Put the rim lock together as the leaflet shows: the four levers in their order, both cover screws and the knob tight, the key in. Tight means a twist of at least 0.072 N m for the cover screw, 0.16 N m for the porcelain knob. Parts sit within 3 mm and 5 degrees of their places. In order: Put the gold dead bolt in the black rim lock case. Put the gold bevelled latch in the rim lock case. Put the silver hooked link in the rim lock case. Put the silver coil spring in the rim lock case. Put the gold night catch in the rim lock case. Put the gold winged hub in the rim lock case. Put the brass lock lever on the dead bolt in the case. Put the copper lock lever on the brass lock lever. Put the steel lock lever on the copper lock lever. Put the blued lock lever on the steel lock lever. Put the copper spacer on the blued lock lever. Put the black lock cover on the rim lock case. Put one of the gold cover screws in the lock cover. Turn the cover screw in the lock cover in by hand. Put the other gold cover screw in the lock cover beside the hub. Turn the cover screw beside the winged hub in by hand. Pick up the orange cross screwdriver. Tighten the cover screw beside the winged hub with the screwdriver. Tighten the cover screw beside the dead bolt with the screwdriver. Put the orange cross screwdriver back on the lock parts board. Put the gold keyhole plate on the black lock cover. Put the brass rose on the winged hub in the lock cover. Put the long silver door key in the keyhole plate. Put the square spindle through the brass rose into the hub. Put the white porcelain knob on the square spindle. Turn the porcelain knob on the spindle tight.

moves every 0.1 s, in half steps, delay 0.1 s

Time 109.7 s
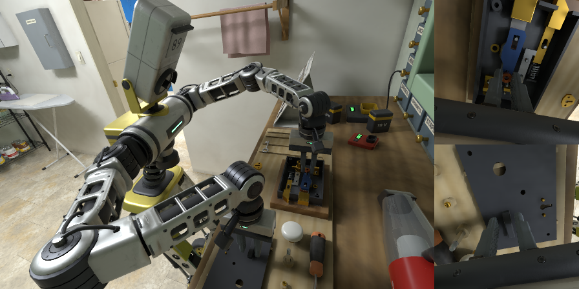C531 R502620328500600500408500539026e439565294 L554611385500600500408500539014e525552451

R500512500
R499512498 L500504500
R500510500500500500474 L500506500
R500506500 L500508500
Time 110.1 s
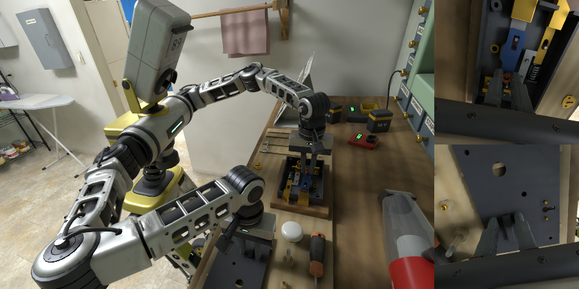C531 R502622328500600500408500539026e439566294 L554612385500600500408500539014e525552451

L500508500
R502502499 L500508500
L500508500
L500506500
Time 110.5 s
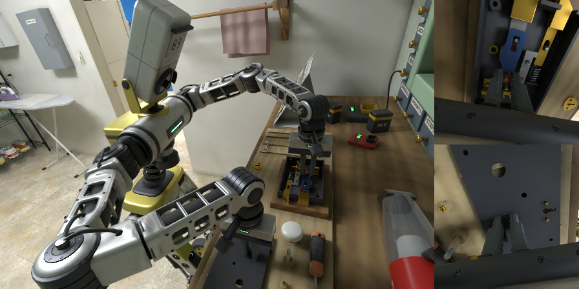C531 R502623328500600500408500539011e439566294 L554613385500600500408500539014e526553451

hold
R500500500
L500498500
hold
hold
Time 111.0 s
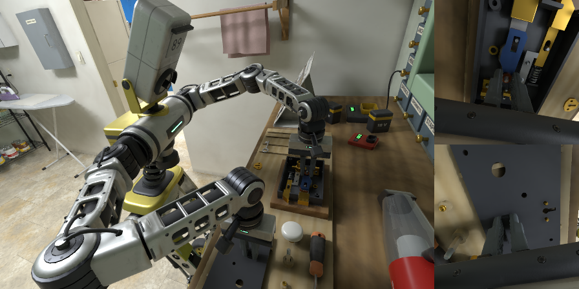C531 R502623328500600500408500539011e439566294 L554614385500600500408500539014e526553451

hold
hold
R500502500
R500504500
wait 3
L502502499500500500515
L502502499500500500507
L500500500
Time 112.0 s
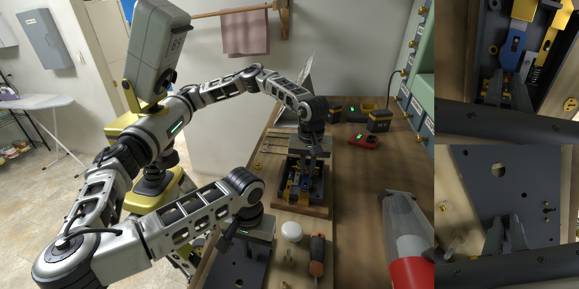C531 R502623328500600500408500539011e439566294 L554614385500600500408500539026e526553451

hold
R503494501500502500500 L500490500
R504476505500508500500 L500472500
R513444516500528500500 L498454511500512500500
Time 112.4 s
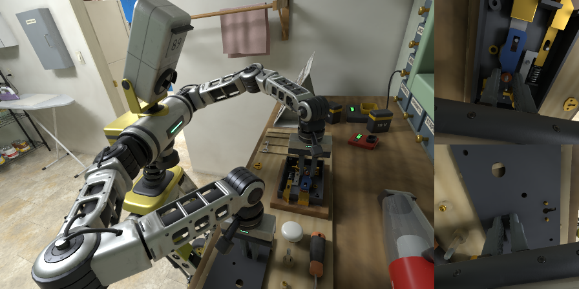C531 R502623328500600500408500539011e439566294 L554613385500600500408500539021e526553451

R526416533500556500500 L496444534500534500500
R536416548500578500500 L493454559500558500500
R542442557498590501500e561460530 L491478581500580500500
R544472558498596501500e562466534 L489496592500594500524
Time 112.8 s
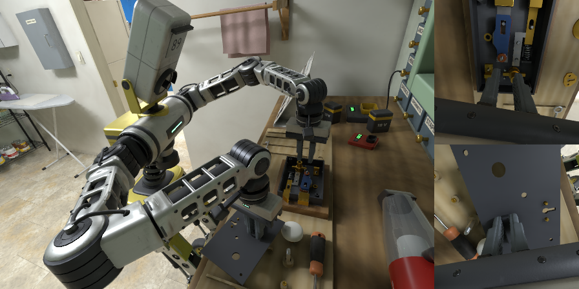C531 R508608335500600500430500571011e446561297 L553603391500600500420500560021e526547458

R545488560500600500500e561474536 L488500595501600502500
R545494560500600500500e558478538 L486500596501600502500
R544496558500600500500e557480542 L487500598500600500500
R544498558500600500500e554482544 L488500597500600500500
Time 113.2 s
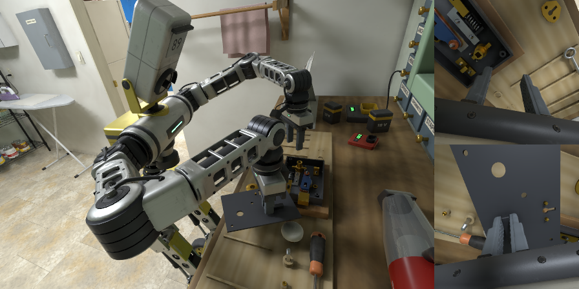C531 R517605347500600500497500600011e460554305 L551602412500600500481500598045e527548480

R545498560500600500500e551482547 L488500597502600499500
R544496558500600500500e550482551 L488500595503600501500
R544496558502600499500e546484553 L488500595501600502500
R543496561502598499500e543484556 L486500596501600502500
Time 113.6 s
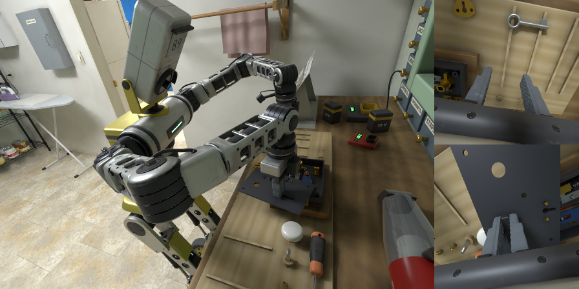C531 R526605359500600499560501580011e471551315 L548602431501600500546500589045e523552501

R545496560499598498500 L487500598500600500500
R544496558499598498500 L488500595500598500500
R542498557502598499500 L487500593501596502500
R536500548502582499500 L489504577503582501500
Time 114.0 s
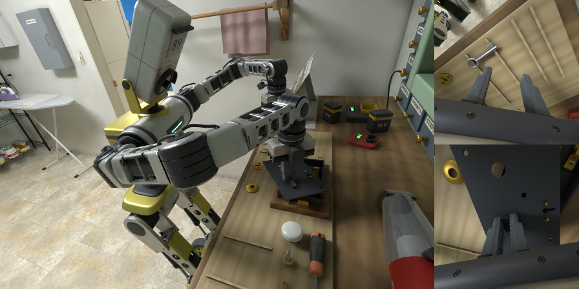C531 R537605373500600499600500508011e481548329 L546602455501600499597500525045e513559519

R526508533499558498500 L491512555502560499500
R514510518501534497500 L495512532500536500500
R505504507
R501498502502502499500
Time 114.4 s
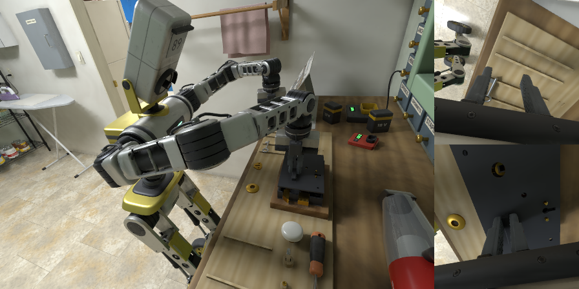C531 R543607381500600499592500461011e486548338 L544604467500600500598500478045e506563528

R500496500
hold
R500498500499500498500
R500500500
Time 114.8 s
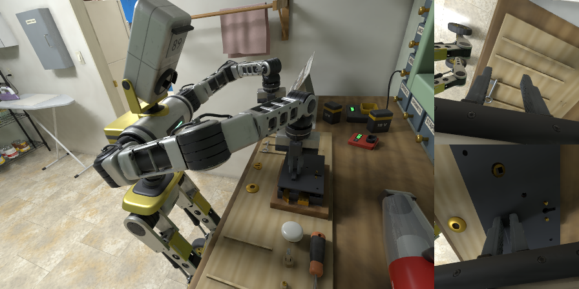C531 R544607381500600500592500460011e486548338 L544604468500600500597500478045e506563528

R500504500501500497500
R500506500
R499506498
R498506501
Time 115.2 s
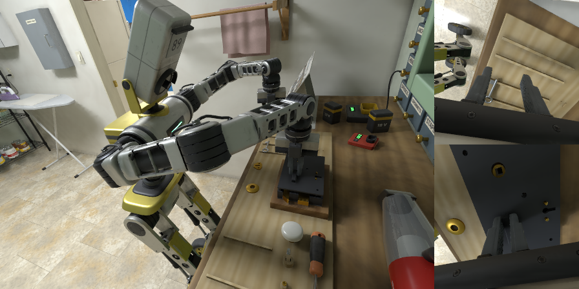C531 R544609381501600501592500460011e486549337 L544604468500600500597500478045e506563528

R498510501
R500496500500500500500
R500494500498500501500
hold
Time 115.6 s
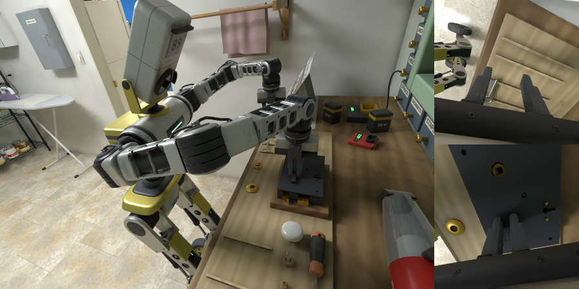C531 R544609381501600501592500460011e486549336 L544604467500600500597500478045e506563528

hold
hold
hold
R500492500498500501500
R500488500496500501500
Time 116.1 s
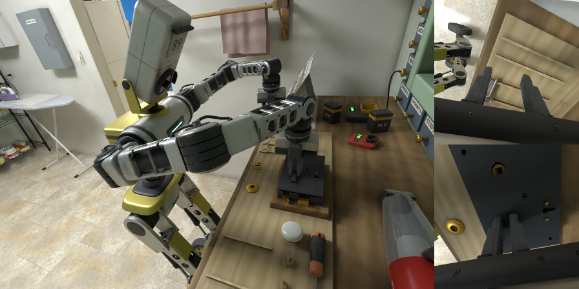C531 R544609381501600501592500460011e486549337 L544604467500600500597500478045e506563528

R500488500496500501500
R500490500496500500500
hold
hold
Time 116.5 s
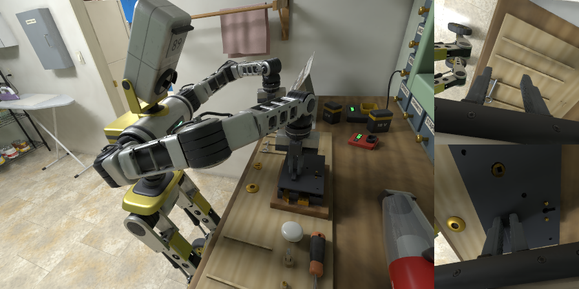C531 R544607381499600497592499460011e487548339 L544604467500600500597500478045e506563528

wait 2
R500498500
hold
R500498500500500500500
R500498500
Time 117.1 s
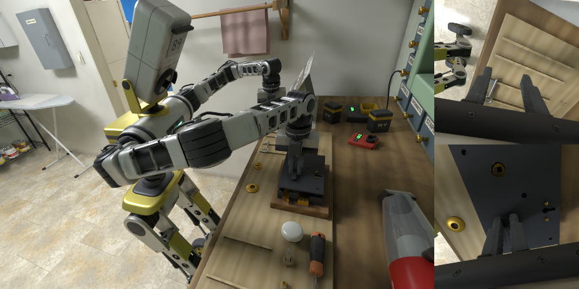C531 R544608381499600497592499460011e487548339 L544604468500600500597500478045e506563528

hold
hold
R498496501
hold
hold
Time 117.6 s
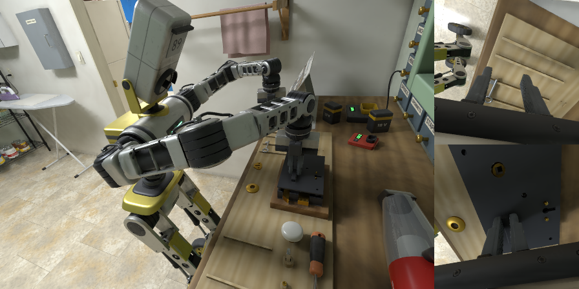C531 R543608381499600497592500460011e487548339 L544604468500600500597500478045e506563528

R499496498
R501498497
hold
R501498502
R499498503
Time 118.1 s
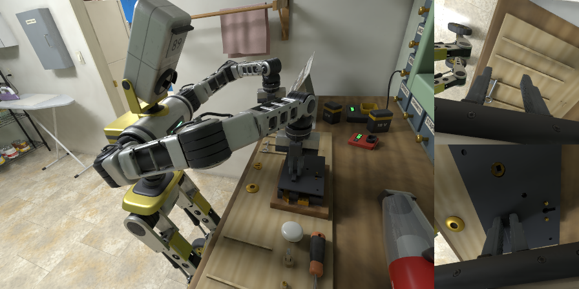C531 R544608381499600497592500460011e487548339 L544604467500600500597500478045e506563528

R499502503
R500504500
R500504500
R500504500
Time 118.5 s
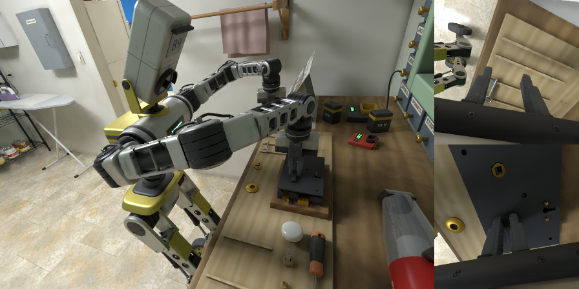C531 R543609381499600497592500460011e487548339 L544604468500600500598500478045e506563528

R500506500
hold
hold
hold
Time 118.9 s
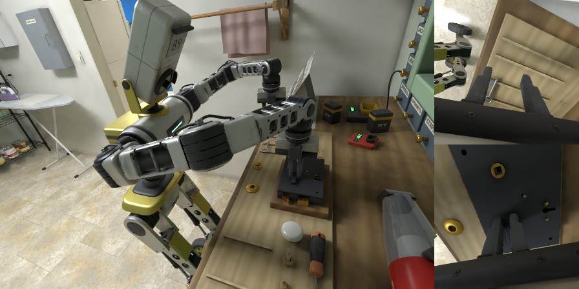C531 R543611381499600497592500460011e487549339 L544604467500600500597500478045e506563528

R500498500
hold
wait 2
R499498498
hold
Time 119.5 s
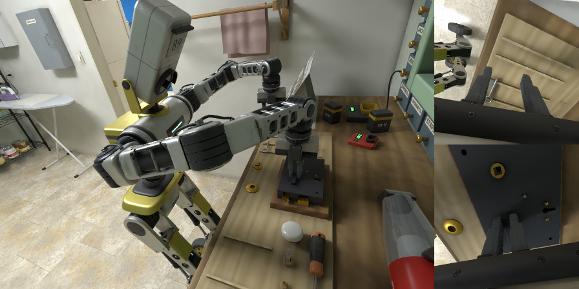C531 R544611381499600497592500460011e487549339 L544604468500600500597500478045e506563528

R497496499
hold
R500496500
hold
R500500500500500500515
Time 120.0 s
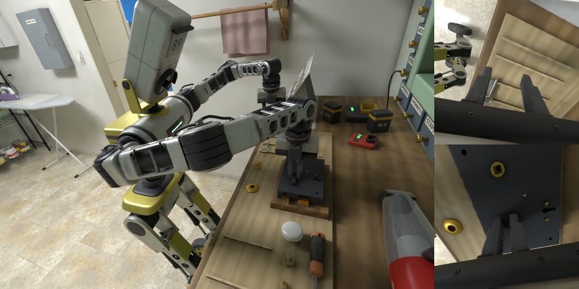C531 R543611381499600497592500460011e487549338 L544604468500600500597500478045e506563528

R500500500500500500505
hold
hold
R498498501
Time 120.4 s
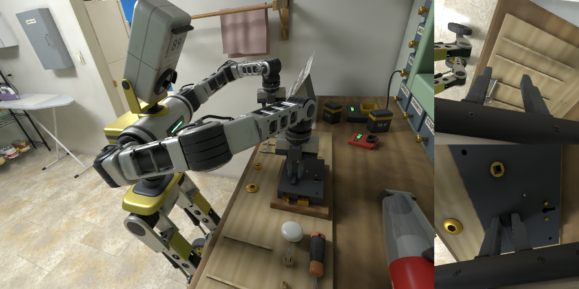C531 R543611380499600497592500460016e487549338 L544604468500600500597500478045e506563528

R498484501
R499470496500494500500
R495472481500476500500
R487482460500456500500
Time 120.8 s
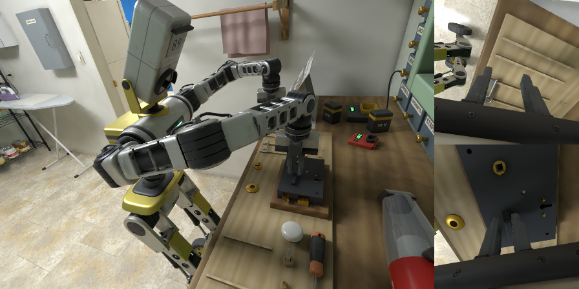C531 R543607380499600497593499464016e486548338 L544604468500600500598500478045e506563528

R479492440500432500500
R473498425502410499506
R470500417501402502500
R469500415501400502500
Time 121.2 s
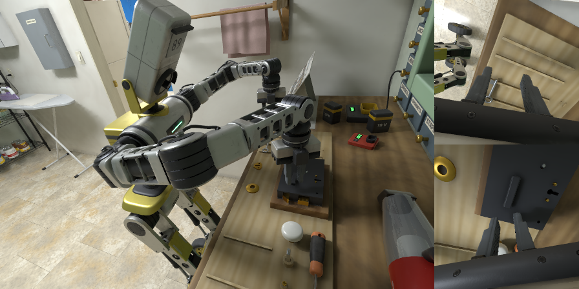C531 R539605368501600497599499510022e480548327 L544604468500600500597500478045e506563528

R470500417501400502500
R469500415501400502500
R469500415500400500500
R470502417500400500500e448514454
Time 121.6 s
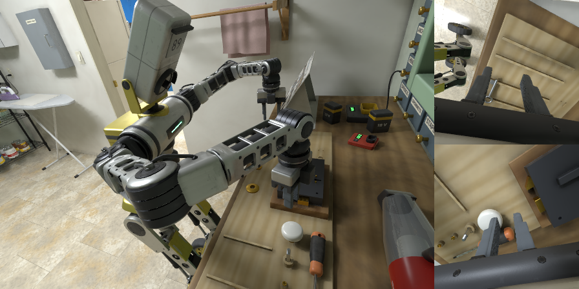C531 R531605347502600499558500581022e469552313 L544604468500600500598500478045e506563528

R470500417499400503500e451512461
R470498417499400503500e452514465
R470500417501400502500e451516468
R469500415500400500500
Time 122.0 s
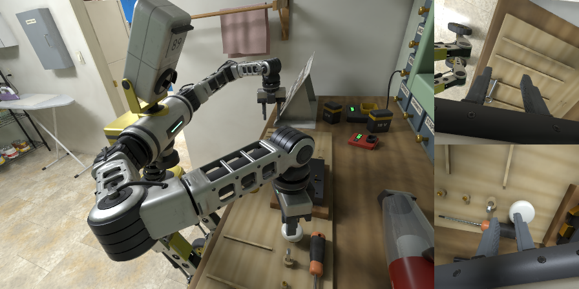C531 R524605329501600500487500599022e458556304 L544604468500600500597500478045e506563528

R469502415498398501500
R470508417498398501500
R470526417498402501500
R471542421498408501500
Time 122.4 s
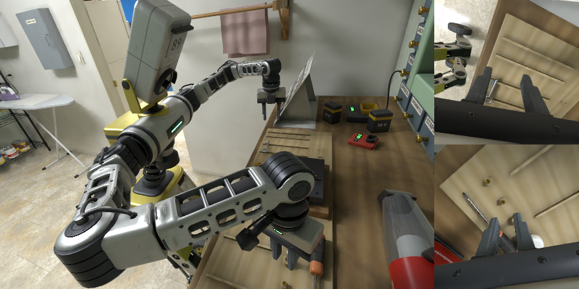C531 R517607311501600500422500563022e448560298 L544604468500600500598500478045e506563528

R479544440499428503500
R487534462500454500500
R493518483500476500500
hold
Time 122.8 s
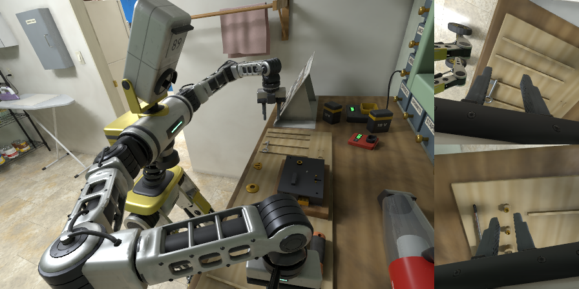C531 R513615299500600500402500521022e441565295 L544604468500600500598500478045e506563528

hold
hold
R500508500
R500516500
R499528498
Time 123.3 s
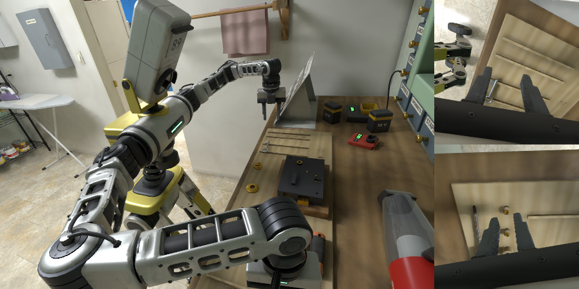C531 R513616299500600500402500520022e441565295 L544604468500600500598500478045e506563528

R500536500e497506499
R500532500e496500500
R500520500e500500500
Re500502500
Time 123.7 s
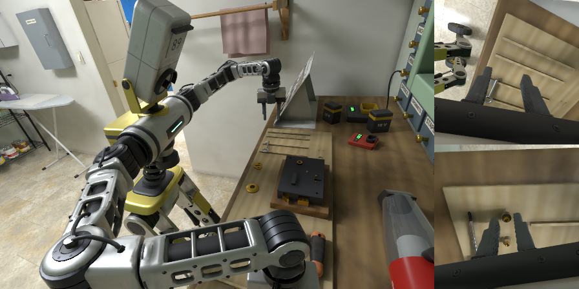C531 R513622299500600500402500520022e441566295 L544604467500600500597500478045e506563528

hold
R500500500500500500477
hold
hold
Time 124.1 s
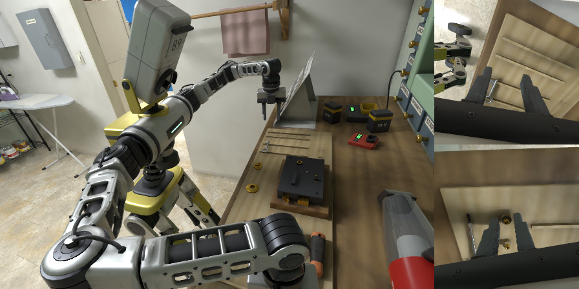C531 R513623299500600500402500520013e441567295 L544604468500600500598500478045e506563528

hold
hold
hold
R501482502
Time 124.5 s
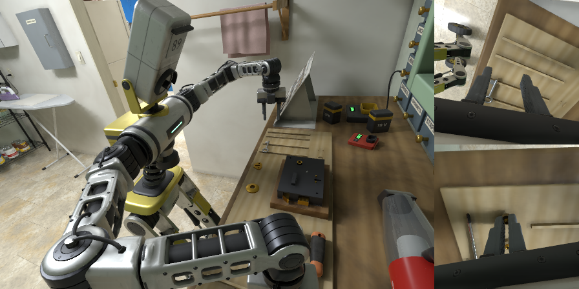C531 R513623299500600500402500520007e441567295 L544604468500600500597500478045e506563528

R505462507500496500500
R516436524500480500500
R528420545500462500500
R545432572500442500500
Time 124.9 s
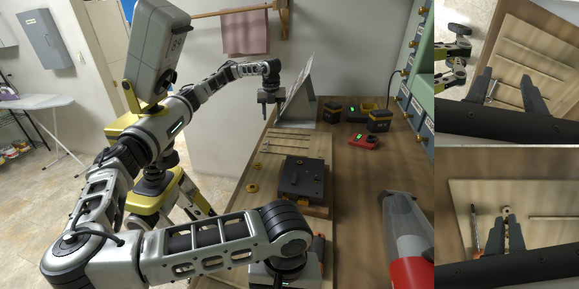C531 R514616301500600500401500513007e443564295 L544604467500600500597500478045e506563528

R556458590500426500500
R562480598500420500500
R562494598500420500500
R562500598500420500500
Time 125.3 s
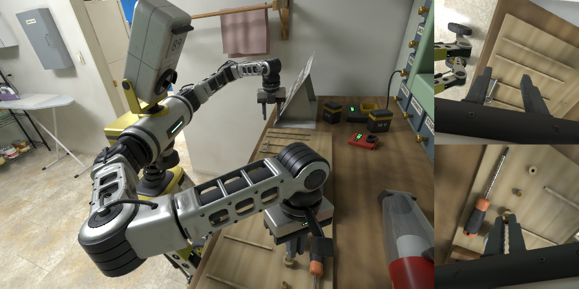C531 R526605319500600500407500463007e457560302 L544604468500600500598500478045e506563528

R564502597500420500500e574494557
R562502598499420498500e572492564
R562500598501420497500e568496570
R561500596502420499500
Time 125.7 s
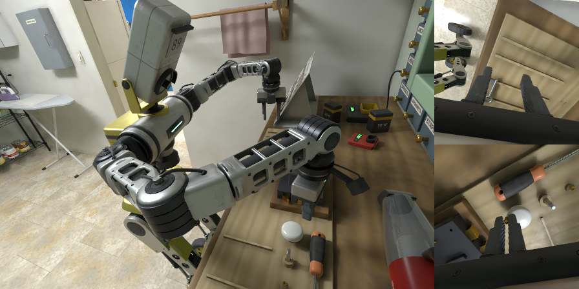C531 R540605341500600499446499416007e473558314 L544604468500600500597500478045e506563528

R556502590500426500500
R541508568499444498500
R528512543499464498500
R514510518502482499500
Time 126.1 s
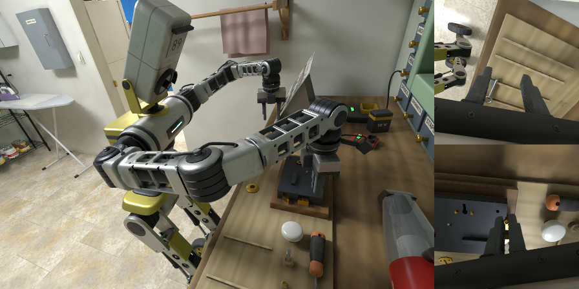C531 R552606360500600500495500400007e486559331 L544604468500600500598500478045e506563528

hold
hold
hold
hold
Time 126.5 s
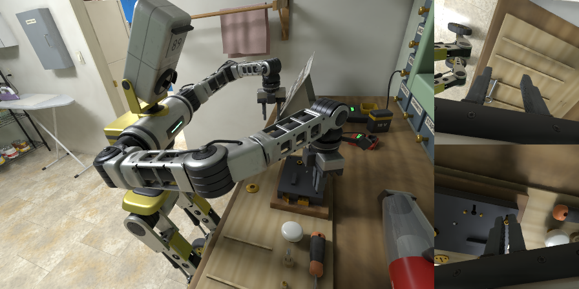C531 R553607362500600500504500400007e488560333 L544604467500600500597500478045e506563528

R500502500
R499506498
R499508498
R499506498
hold
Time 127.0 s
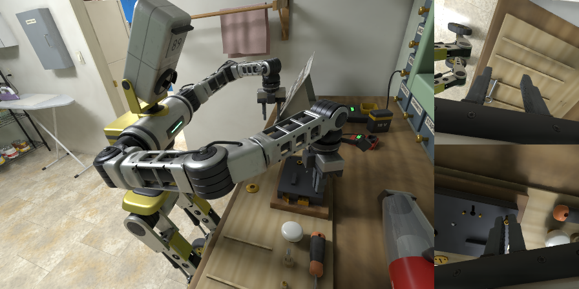C531 R553608362500600500503500400007e487560333 L544604468500600500597500478045e506563528

hold
hold
R502500499
R502502499
R500506500
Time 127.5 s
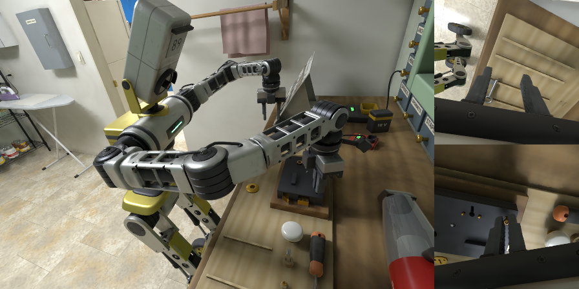C531 R553608362500600500503500400007e487561333 L544604468500600500598500478045e506563528

R500508500
R500510500
R500512500
R502508499
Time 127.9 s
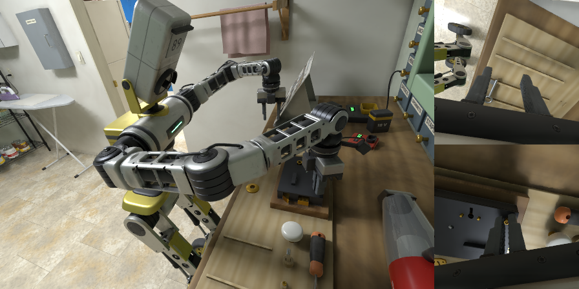C531 R553610362500600500503500400007e488561333 L544604468500600500598500478045e506563528

R502504499
hold
hold
R500502500500548500500
R500500500500596500500
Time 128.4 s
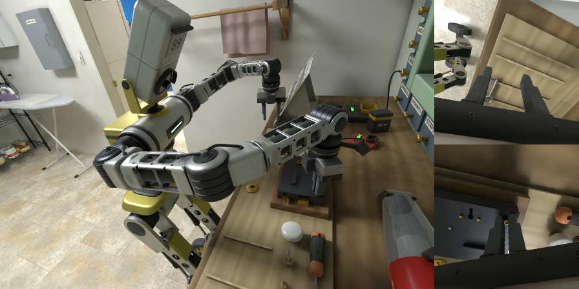C531 R553611362500600500499500400007e488562333 L544604468500600500597500478045e506563528

R500500500500612500500
R500500500500612500500
R500500500500612500500
R500500500500612500500
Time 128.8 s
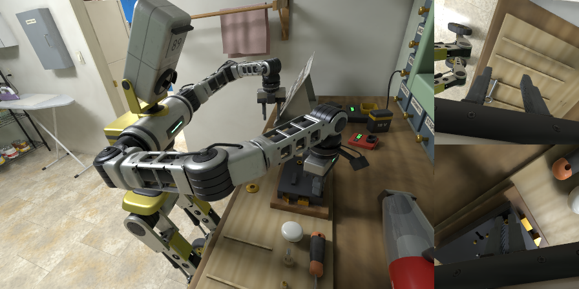C531 R553611362500600500425500434007e487561332 L544604468500600500597500478045e506563528

R500500500500612500500
R501500502500612500500e499488503
R501500502500612500500
R501500502500612500500
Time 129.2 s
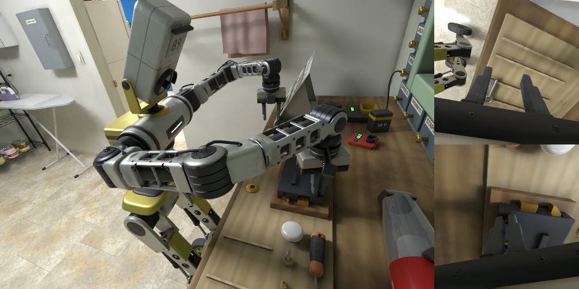C531 R553611362500600500401500513007e487560332 L544604467500600500597500478045e506563528

R501500502500612500500
R503500501500614500500
R503500501500614500500
R503500501500612500500
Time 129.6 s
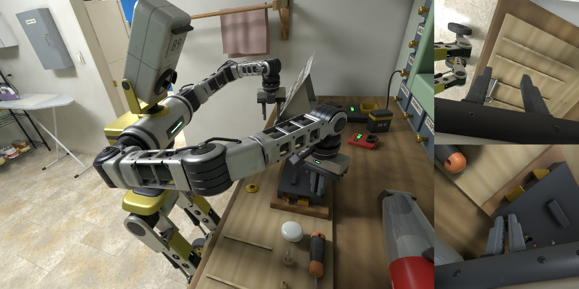C531 R553611362500600500444500583007e487558333 L544604468500600500598500478045e506563528

R503500501499612498500
R503500501499612498500
R504500499500612500500
R504500499500612500500
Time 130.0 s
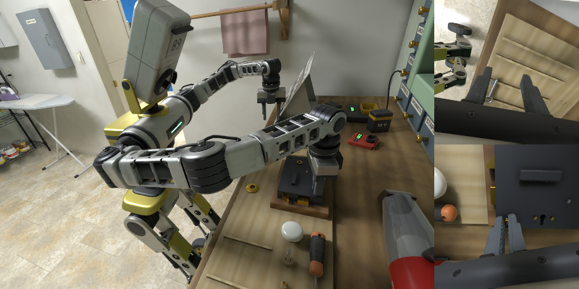C531 R553611362500600500525500597007e487557333 L544604468500600500597500478045e506563528

R504500499500614500500e500486504
R504500499497614499500
R502500499497612499500
R501500497500612500500
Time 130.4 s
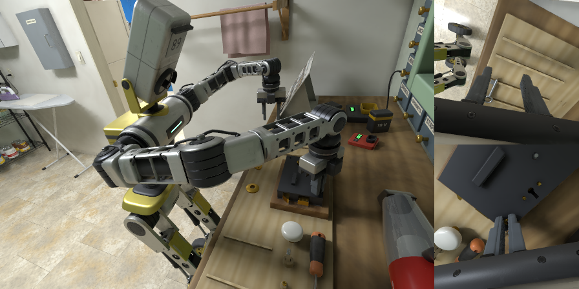C531 R553611362500600500590500544007e487555334 L544604468500600500597500478045e506563528

R501500497500614500500
R501500497500614500500
R501500497498612501500
R501500497498604501500
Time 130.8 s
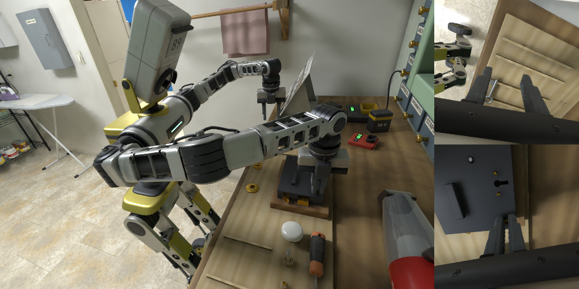C531 R553611362500600501592500462007e486553334 L544604468500600500598500478045e506563528

R501500497500566500500
R499500498500524500500
hold
hold
